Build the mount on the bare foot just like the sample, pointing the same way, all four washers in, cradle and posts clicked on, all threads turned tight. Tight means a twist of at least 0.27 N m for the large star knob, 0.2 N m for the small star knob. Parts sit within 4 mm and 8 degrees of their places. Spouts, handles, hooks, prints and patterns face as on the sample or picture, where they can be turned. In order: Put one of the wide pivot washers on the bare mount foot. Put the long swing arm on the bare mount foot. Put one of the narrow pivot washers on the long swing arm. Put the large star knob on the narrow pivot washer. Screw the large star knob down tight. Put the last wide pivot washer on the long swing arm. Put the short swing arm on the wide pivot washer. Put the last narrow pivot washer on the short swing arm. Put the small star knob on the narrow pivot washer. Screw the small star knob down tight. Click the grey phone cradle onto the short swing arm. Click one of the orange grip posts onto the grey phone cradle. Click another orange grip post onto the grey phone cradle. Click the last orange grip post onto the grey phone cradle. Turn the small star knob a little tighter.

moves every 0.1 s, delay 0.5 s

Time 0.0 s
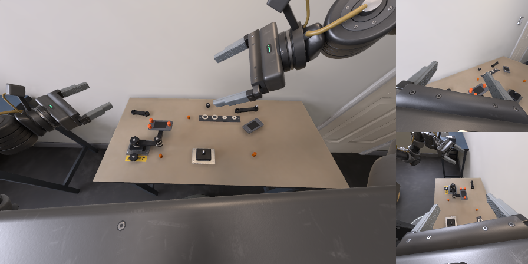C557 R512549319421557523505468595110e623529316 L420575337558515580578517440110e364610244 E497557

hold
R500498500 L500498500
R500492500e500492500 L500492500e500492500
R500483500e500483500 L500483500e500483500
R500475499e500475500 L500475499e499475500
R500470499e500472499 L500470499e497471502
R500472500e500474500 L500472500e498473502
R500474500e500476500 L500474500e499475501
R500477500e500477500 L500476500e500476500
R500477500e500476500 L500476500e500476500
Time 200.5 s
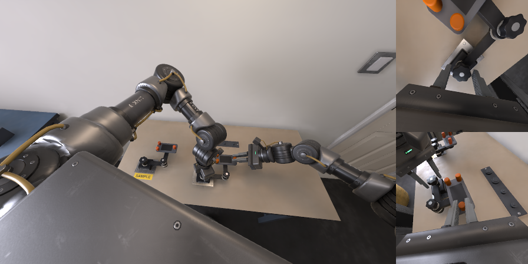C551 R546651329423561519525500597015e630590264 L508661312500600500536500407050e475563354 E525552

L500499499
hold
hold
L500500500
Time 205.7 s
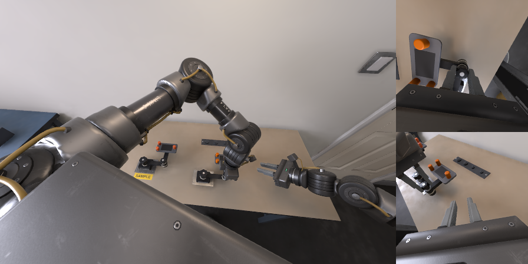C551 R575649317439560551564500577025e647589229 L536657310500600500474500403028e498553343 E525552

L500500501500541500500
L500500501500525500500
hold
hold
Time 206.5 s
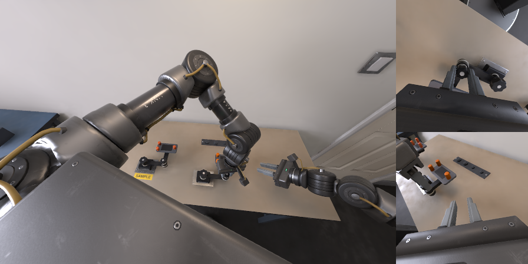C551 R575650317439560551564500577025e647590229 L536657310500600499401500488028e500549342 E525552

L500500500500520500500
hold
hold
hold
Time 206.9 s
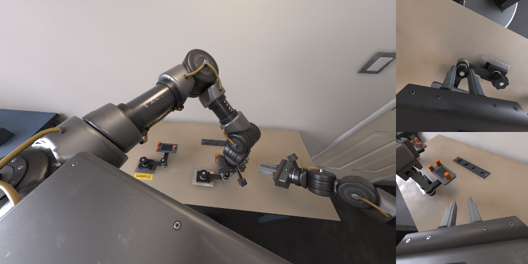C551 R575650317439560551564500577025e647590229 L536657310500600499400500503028e500548342 E525552

L500500500500501500510
L500500500500501500509
hold
L500500500500500499500
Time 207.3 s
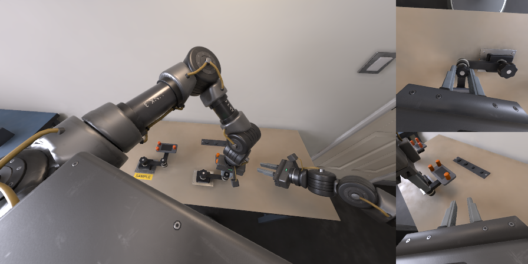C551 R575650317439560551564500577025e647590229 L536657310500600499404500528028e501546341 E525552

L500500500500488499500
L500500500500467500500
L499500500500449500500
L499500500500441501500
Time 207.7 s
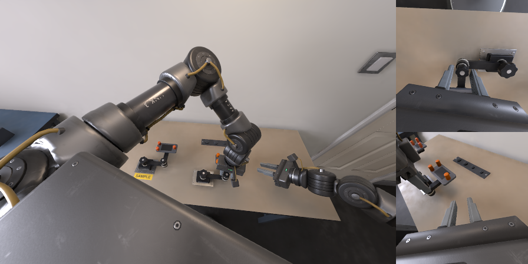C551 R575650317439560551564500577025e647590229 L536657310500600499404500529037e501546341 E525552

L499500500500440500500
L500499500500440500500e496510503
L500500500500440500500
L500500500500440500500
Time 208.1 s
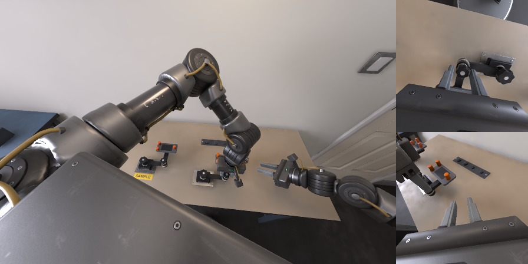C551 R575650317439560551564500577025e647590229 L536657310500600500400500494037e500549342 E525552

L500500500500446500500
L500500500500455500500
L500500500500469500500
L500500500500484500500
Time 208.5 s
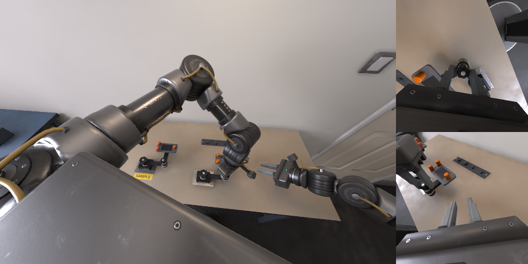C551 R575649317439560551564500577025e647589229 L536656310500600500434500425037e498553344 E525552

hold
hold
L499500500500500500481
hold
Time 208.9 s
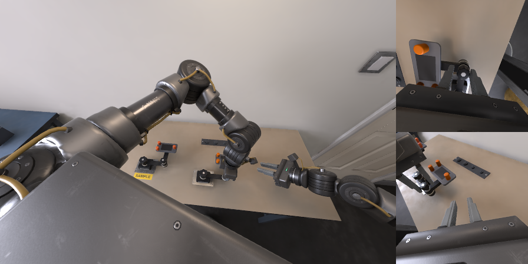C551 R575649317439560551564500577025e647589229 L536656310500600500489500401037e496557345 E525552

hold
hold
L500500502501512500500
L500500502501534500500
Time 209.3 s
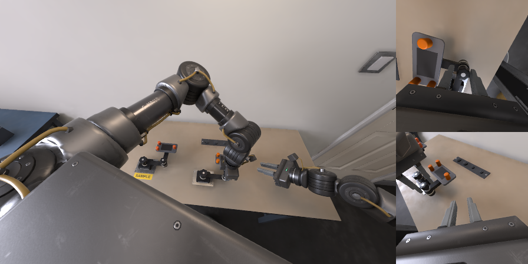C551 R575649317439560551564500577025e647589229 L536656310501600500494500400037e495557345 E525552

L499500502501541500500
L499500502500529500500
hold
hold
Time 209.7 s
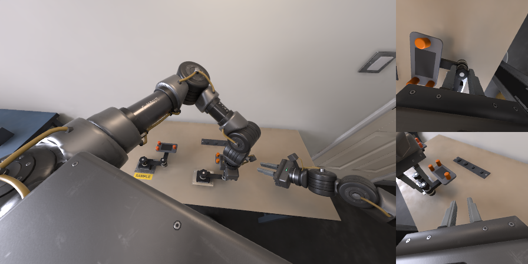C551 R575649317439560551564500577025e647589229 L536656310501600499491499400028e496557345 E525552

hold
L500500500500500500500
hold
hold
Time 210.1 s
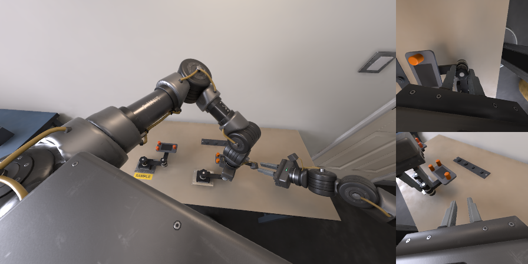C551 R575649317439560551564500577025e647589229 L536656310501600499456500410028e496555345 E525552

hold
L500500500500500500510
hold
hold
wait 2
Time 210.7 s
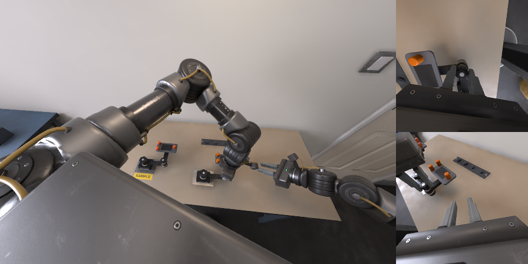C551 R575649317439560551564500577025e647589229 L536656309501600499456500410028e496555344 E525552

hold
L499492501500501500500
L499483501
L496474500501501500500
L491471496
L481471491
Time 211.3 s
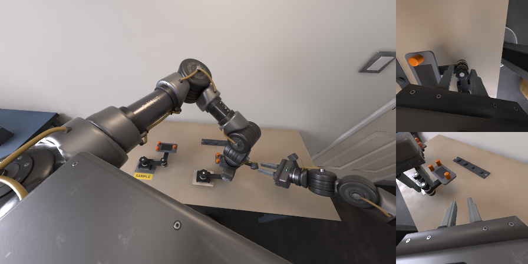C551 R575649317439560551564500577025e647589229 L536656310501600499456500410038e496555344 E525552

L471474486
L465478484
L466481484
L473485487
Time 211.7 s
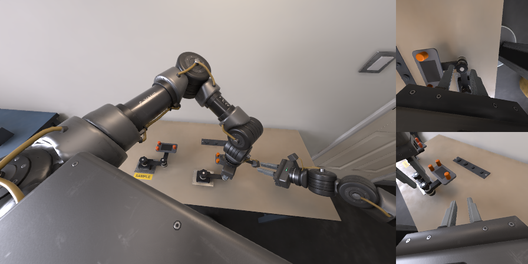C551 R575649317439560551564500577025e647589229 L535648309501600500455500411038e495549345 E525552

L481489491
L489494495
hold
hold
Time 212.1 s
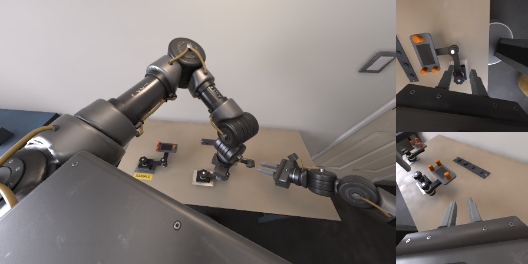C551 R575649317439560551564500577025e647589229 L525640305501600500455501411038e492543347 E525552

hold
hold
hold
hold
